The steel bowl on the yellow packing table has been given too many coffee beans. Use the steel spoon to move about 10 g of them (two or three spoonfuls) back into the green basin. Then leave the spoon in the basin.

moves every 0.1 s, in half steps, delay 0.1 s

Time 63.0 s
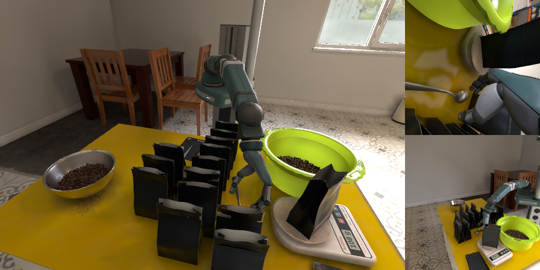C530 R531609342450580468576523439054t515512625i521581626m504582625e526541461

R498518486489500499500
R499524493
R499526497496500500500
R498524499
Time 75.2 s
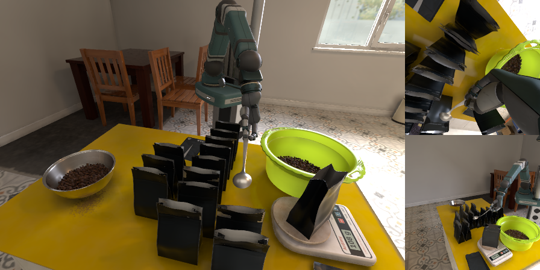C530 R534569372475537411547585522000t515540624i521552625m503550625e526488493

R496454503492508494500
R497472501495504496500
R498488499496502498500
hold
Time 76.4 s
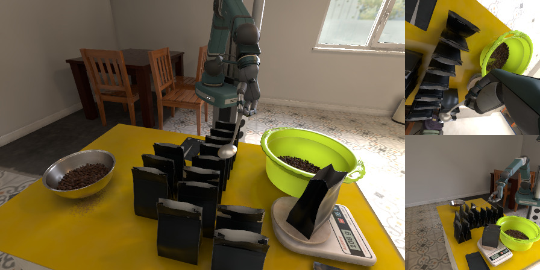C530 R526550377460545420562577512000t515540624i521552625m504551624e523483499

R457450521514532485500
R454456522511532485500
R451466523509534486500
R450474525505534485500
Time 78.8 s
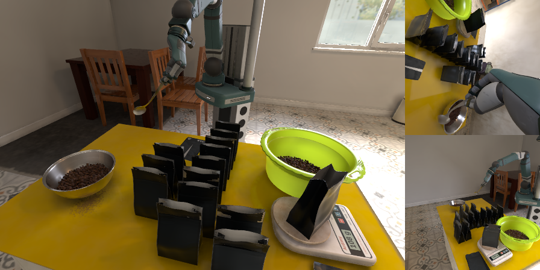C530 R466546414443581489538515408000t515540623i521552625m504551624e512473525

R459546540472524498500
R460548538471524500500
R461550541470522499500
R459548540470522499500
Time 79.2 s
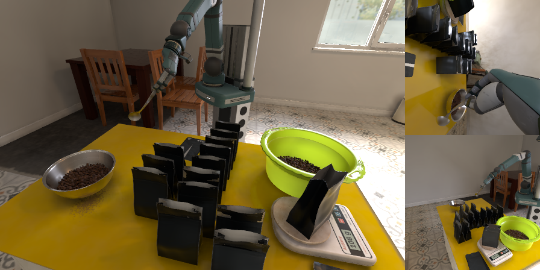C530 R459555421442580483523497403000t515540623i521552625m504551624e512472529

R459548540470522499500
R459550540469522501500
R459550540469520501500
R459550540469520501500
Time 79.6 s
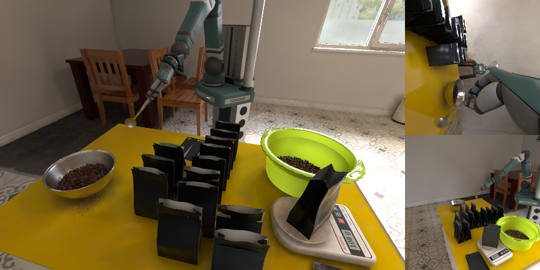C530 R450566429439576475507474404000t515540623i521552625m504551624e509472527

R461550539469520501500
R466544535472516502500
R471534528479512503500
R479524521484510501500
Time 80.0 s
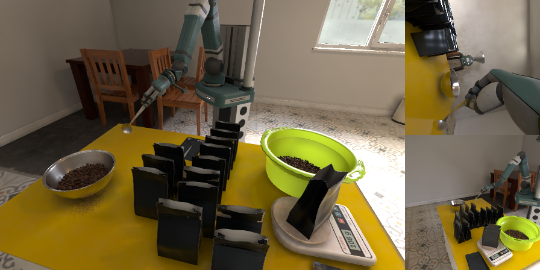C530 R443575437436569467495454411000t515540623i521552625m504551625e501476519

R486516515488506501500
R491506509
hold
hold
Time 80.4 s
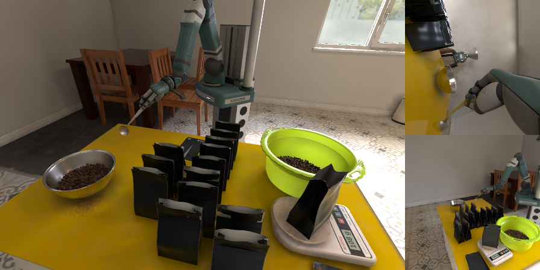C530 R440578439434567465492448415000t515540623i521552625m504551625e498477516

R500500500500500500500
R498502499
R496510494
R493520488
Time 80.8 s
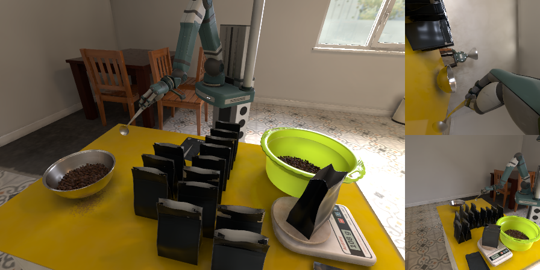C530 R440579439434567465492448415000t515540623i521552625m504551625e497478515

R489532481
R486540478
R492538489
R500532504
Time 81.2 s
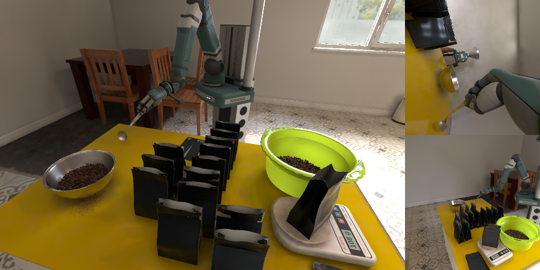C530 R438586435434567465492448415000t515540623i521552625m504551625e492483508

R509524518
R513524519
R517524515499500497500
R521526508499498497500
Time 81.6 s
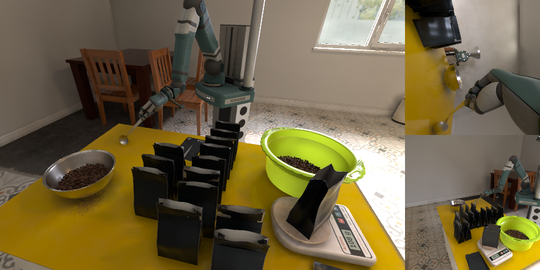C530 R440591438434567465492448415000t515540623i521552625m504551624e490485505

R521526501499498497500
R519528498499498497500m500497500
R519528493497496496500t501511496i500493497m500499500
R519528489
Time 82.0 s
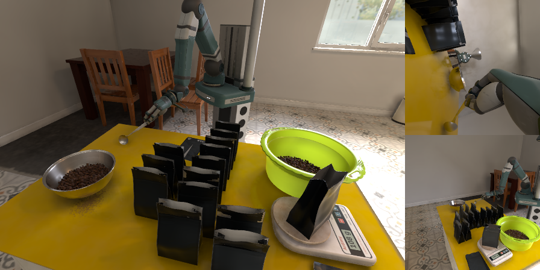C530 R444597439436568463493447415000t515540623i521552625m504552625e488489500

R518526486499496497500m501498499
R516526485499496497500
R514528485497496496500
R515528483497496496500
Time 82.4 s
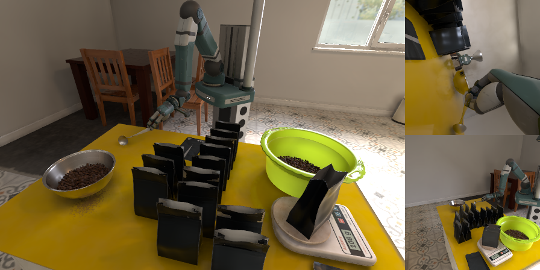C530 R448603436438568461494446416000t515540623i522552625m504552625e487494494

R513528482499496497500
R510528483499496497500
R508528484497498496500
R506528483497498496500
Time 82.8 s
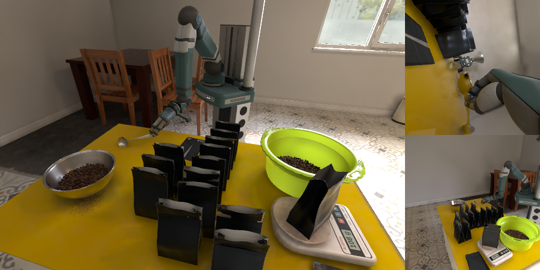C530 R450609432441569458495445416000t515540623i522552625m505552625e485499489

R507522486499498497500
R505516489
hold
R501502498501500498500
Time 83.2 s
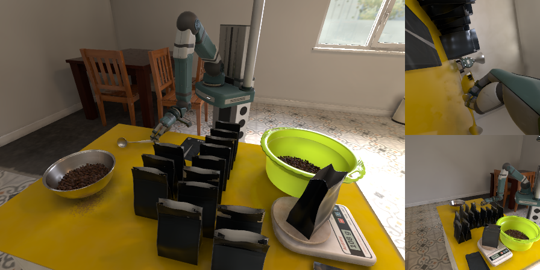C530 R451613429442569457495445417000t514540623i522552625m505552625e485503486

hold
Rt503511496i498492497
hold
R500502500496500498500
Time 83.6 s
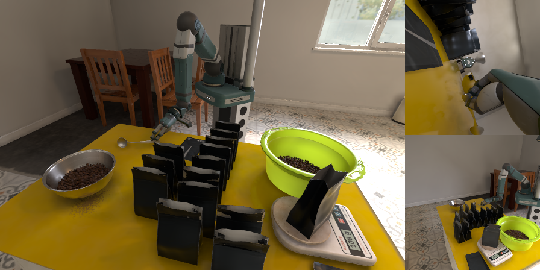C530 R451613429442570457495445417000t514540623i521552625m505552625e485503486

R500502500493502497500
R501504498489502495500
R501504498487502494500
R501506498486502493500
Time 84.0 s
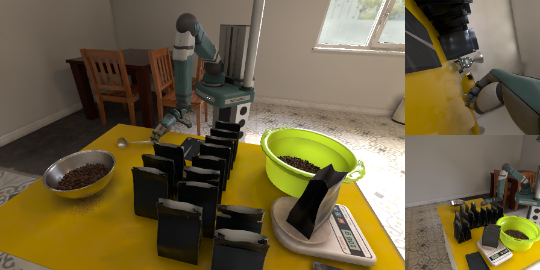C530 R451614429444569454492440420000t514540623i520552625m505552625e484505485

R500506500487502494500
R500504500489502495500
R500502500493502497500t503508498i500494498
Rt501503499i500498499m500499500
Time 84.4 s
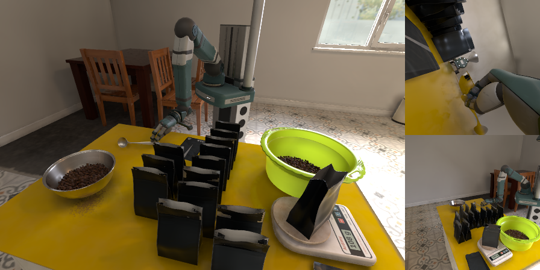C530 R451615429446567449489434426000t514540623i520552625m505552625e482509483

Rt500499500i500501500m500501500
Rt500497500i500503500m500504500
Rt500495500i500505500m500506500
R500500500t500487500i500517501m500512500
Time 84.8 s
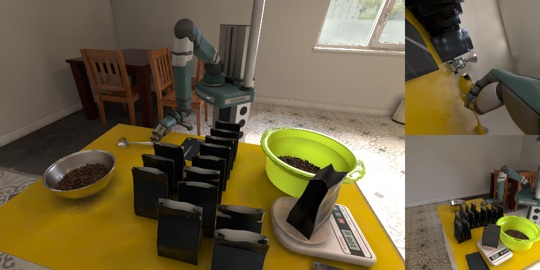C530 R451615429446566449488434426004t514536624i520555625m505555625e482509483

Rt500489500i500513500m500511500
Rt501494500i500507500
hold
Ri501500500
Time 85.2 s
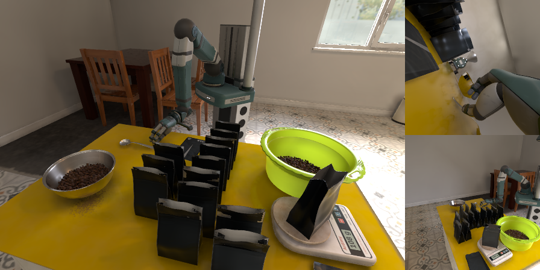C530 R451615429446567449488434426025t515527624i520567625m505566625e482509483

hold
R500492500
R500482500
R497472501503500499500
